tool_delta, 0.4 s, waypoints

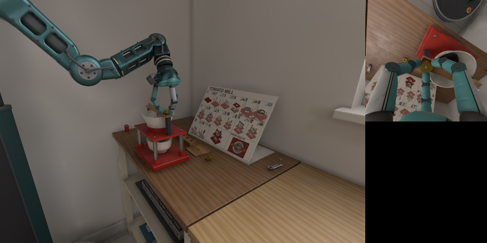R -59 186 694, 0 100 0, -51 0 86, 26, tips 0 -21 152, 19 11 152, -18 11 152. Base. Camera 420, 0 32 95, 100 1 0

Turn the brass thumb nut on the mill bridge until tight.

R501500500500500396501t500499501i500500501m500500501 B500500500
